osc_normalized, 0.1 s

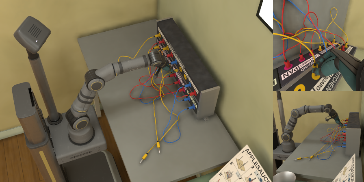R 619 41 166, 72 -30 -63, 0 90 -43, 2, tips 13 29 104, 13 50 105, 5 38 53. Base. Camera 9 -1135 1580, 20 61 -77, 94 -34 -2

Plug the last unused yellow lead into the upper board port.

[0.028, 0.001, 0.000, 0.000, 0.000, 0.000, 1.00, 0.006, 0.044, -0.031, 0.006, -0.038, -0.031, 0.000, 0.000, 0.000, 0.000, 0.000, 0.000]
